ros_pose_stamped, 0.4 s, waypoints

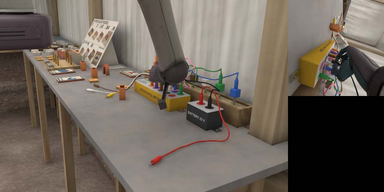R 551 11 89, 79 47 -40, -49 87 4, 0, tips 19 35 106, 19 56 108, 7 45 63, -10 43 55, -23 42 50. Base. Camera 28 -824 352, 43 85 -31, 89 -45 1
pose: {position: {x: 0.5514, y: 0.0110, z: 0.0887}, orientation: {x: -0.203, y: 0.813, z: 0.158, w: 0.523}}
gripper: {position: 0.0003}
thumb: {thumb_x: 0.0188, thumb_y: 0.0353, thumb_z: 0.1058}
index: {index_x: 0.0195, index_y: 0.0562, index_z: 0.1076}
middle: {middle_x: 0.0066, middle_y: 0.0451, middle_z: 0.0625}
ring: {ring_x: -0.0101, ring_y: 0.0435, ring_z: 0.0551}
little: {little_x: -0.0226, little_y: 0.0422, little_z: 0.0501}
base: {forward: 0.0000, left: 0.0000, turn_left: 0.000}

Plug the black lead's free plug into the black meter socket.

pose: {position: {x: 0.5510, y: 0.0102, z: 0.0792}, orientation: {x: -0.204, y: 0.789, z: 0.158, w: 0.558}}
gripper: {position: 0.0000}
thumb: {thumb_x: 0.0196, thumb_y: 0.0438, thumb_z: 0.1016}
index: {index_x: 0.0206, index_y: 0.0480, index_z: 0.1024}
middle: {middle_x: 0.0067, middle_y: 0.0451, middle_z: 0.0626}
ring: {ring_x: -0.0102, ring_y: 0.0437, ring_z: 0.0549}
little: {little_x: -0.0222, little_y: 0.0422, little_z: 0.0500}
base: {forward: -0.0001, left: 0.0000, turn_left: 0.000}
